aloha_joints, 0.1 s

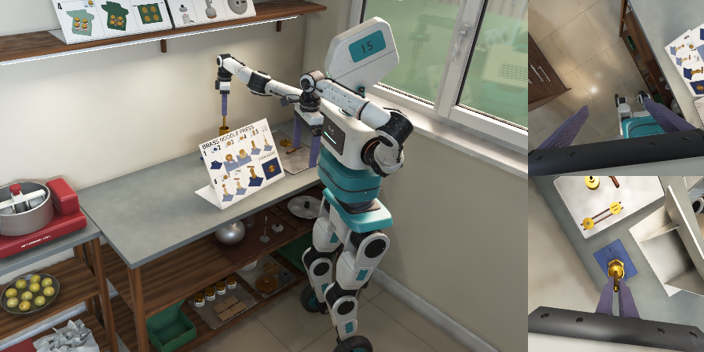R joints 109 15 94 66 -110 -89 114, 400 -633 264, 1 0 -100, 25 97 0, 11. L joints 151 38 -110 103 140 -100 61, 333 167 452, 0 0 -100, 0 -100 0, 128. Torso joints 400. Base. Camera 956 1436 1222, -30 -80 -52, -94 33 5
[2.639, 0.664, -1.928, 1.806, 2.437, -1.738, 1.063, 1.00, 1.903, 0.264, 1.644, 1.148, -1.922, -1.560, 1.995, 0.09, 0.400, 0.000, 0.000, 0.000]

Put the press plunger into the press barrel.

[2.640, 0.665, -1.928, 1.808, 2.437, -1.737, 1.064, 1.00, 1.858, 0.261, 1.690, 1.183, -1.893, -1.503, 1.977, 0.00, 0.401, 0.000, 0.000, 0.000]
